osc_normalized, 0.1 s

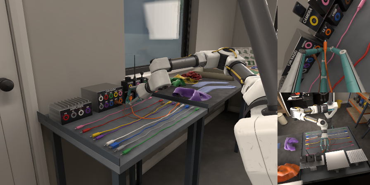R 808 -197 32, 84 -11 -53, -54 -3 -84, 0, tips 0 -4 200, 4 3 201, -4 2 201. Base. Camera 88 522 357, 64 -72 -26, -75 -66 0

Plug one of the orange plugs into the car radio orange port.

[-0.014, -0.009, 0.005, -0.027, 0.083, -0.051, 0.77, 0.000, 0.000, 0.000, 0.000, 0.000, 0.000, -0.004, 0.006, 0.004, 0.000, 0.000, 0.000]
